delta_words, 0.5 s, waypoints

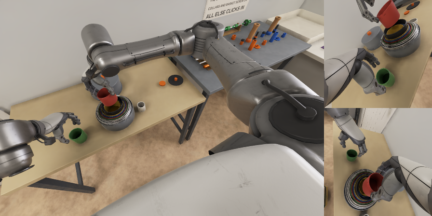R -247 435 381, 21 98 -4, -94 21 26, 62, tips 12 12 134, 26 89 136, 7 91 135, -11 46 61. L -391 540 251, 0 100 0, -4 0 -100, 71, tips 12 -7 134, 25 -95 135, 7 -94 135, -11 -44 71. Base. Camera 625, 0 82 57, 100 0 0

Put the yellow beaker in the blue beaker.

R down 4 near 2 tipnear 1 close 15t499514499i499493499m501493499r500500500 L right 1 open 1t500500500i500500500r500500500 B500500500
